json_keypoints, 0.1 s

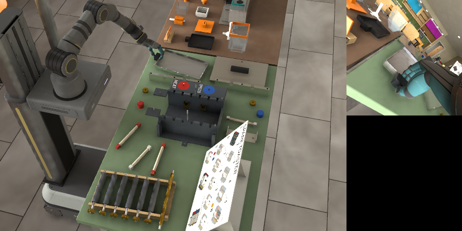R 318 444 27, 19 -3 -98, 97 -14 19, 23, tips 13 23 104, 17 58 105, 3 58 105. Base. Camera 862 -1069 1458, -19 61 -77, 96 26 -3
{"arm": {"points": [295.9, 447.1, 145.2, 297.6, 446.8, 23.3, 339.1, 441.0, 31.4], "thumb": [12.7, 22.9, 104.1], "index": [16.8, 58.1, 105.1], "middle": [2.9, 58.4, 105.0]}, "base": [0.0, 0.0, 0.000]}

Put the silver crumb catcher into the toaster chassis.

{"arm": {"points": [296.5, 447.5, 190.4, 305.8, 445.9, 70.0, 332.6, 442.2, 75.3], "thumb": [15.9, 50.5, 93.1], "index": [16.6, 40.0, 98.4], "middle": [3.4, 47.7, 101.0]}, "base": [0.0, 0.1, 0.001]}
